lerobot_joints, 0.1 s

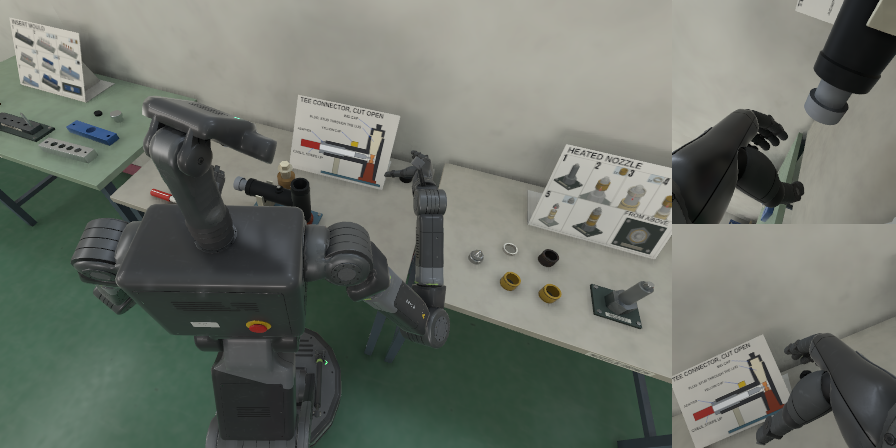R joints -13 37 35 128 48 -54 69, 427 -410 322, 71 54 -45, 65 -75 13, 96, tips 15 -12 123, 21 106 124, 4 106 125, -13 107 122, -28 104 102. L joints 8 27 -33 110 -41 -53 37, 511 229 131, 62 44 -65, -78 28 -56, 60, tips 15 -11 124, 21 -86 125, 4 -85 125, -13 -86 121, -28 -85 110. Torso joints 382. Base. Camera -331 -190 996, 61 -2 -79, 0 -100 3
{"right_j1.pos": -13.1, "right_j2.pos": 37.2, "right_j3.pos": 35.4, "right_j4.pos": 128.3, "right_j5.pos": 47.7, "right_j6.pos": -53.7, "right_j7.pos": 69.0, "right_grip.pos": 100, "right_thumb_x.pos": 14.9, "right_thumb_y.pos": -12.1, "right_thumb_z.pos": 123.1, "right_index_x.pos": 21.1, "right_index_y.pos": 105.7, "right_index_z.pos": 124.2, "right_middle_x.pos": 3.9, "right_middle_y.pos": 106.3, "right_middle_z.pos": 125.3, "right_ring_x.pos": -12.5, "right_ring_y.pos": 106.7, "right_ring_z.pos": 121.6, "right_little_x.pos": -28.1, "right_little_y.pos": 104.4, "right_little_z.pos": 102.2, "left_j1.pos": 7.5, "left_j2.pos": 27.4, "left_j3.pos": -32.6, "left_j4.pos": 110.0, "left_j5.pos": -41.0, "left_j6.pos": -52.7, "left_j7.pos": 37.2, "left_grip.pos": 62, "left_thumb_x.pos": 15.0, "left_thumb_y.pos": -10.9, "left_thumb_z.pos": 124.4, "left_index_x.pos": 21.2, "left_index_y.pos": -86.1, "left_index_z.pos": 125.5, "left_middle_x.pos": 4.2, "left_middle_y.pos": -85.5, "left_middle_z.pos": 125.1, "left_ring_x.pos": -12.7, "left_ring_y.pos": -86.1, "left_ring_z.pos": 121.3, "left_little_x.pos": -27.7, "left_little_y.pos": -85.2, "left_little_z.pos": 109.9, "t1.pos": 382.0, "forward.pos": 0.0, "left.pos": 0.0, "turn_left.pos": 0.0}

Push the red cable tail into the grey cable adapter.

{"right_j1.pos": -13.1, "right_j2.pos": 37.2, "right_j3.pos": 35.5, "right_j4.pos": 128.2, "right_j5.pos": 47.7, "right_j6.pos": -53.6, "right_j7.pos": 68.9, "right_grip.pos": 100, "right_thumb_x.pos": 14.9, "right_thumb_y.pos": -12.0, "right_thumb_z.pos": 123.1, "right_index_x.pos": 21.1, "right_index_y.pos": 105.6, "right_index_z.pos": 124.3, "right_middle_x.pos": 3.9, "right_middle_y.pos": 106.3, "right_middle_z.pos": 125.3, "right_ring_x.pos": -12.6, "right_ring_y.pos": 106.7, "right_ring_z.pos": 121.6, "right_little_x.pos": -28.2, "right_little_y.pos": 104.3, "right_little_z.pos": 102.2, "left_j1.pos": 10.4, "left_j2.pos": 34.6, "left_j3.pos": -31.1, "left_j4.pos": 109.0, "left_j5.pos": -25.4, "left_j6.pos": -53.5, "left_j7.pos": 30.3, "left_grip.pos": 49, "left_thumb_x.pos": 15.0, "left_thumb_y.pos": -15.2, "left_thumb_z.pos": 124.4, "left_index_x.pos": 21.2, "left_index_y.pos": -77.8, "left_index_z.pos": 125.5, "left_middle_x.pos": 4.2, "left_middle_y.pos": -77.9, "left_middle_z.pos": 125.3, "left_ring_x.pos": -12.7, "left_ring_y.pos": -78.1, "left_ring_z.pos": 121.3, "left_little_x.pos": -27.9, "left_little_y.pos": -79.2, "left_little_z.pos": 109.5, "t1.pos": 382.4, "forward.pos": 0.0, "left.pos": 0.0, "turn_left.pos": 0.0}
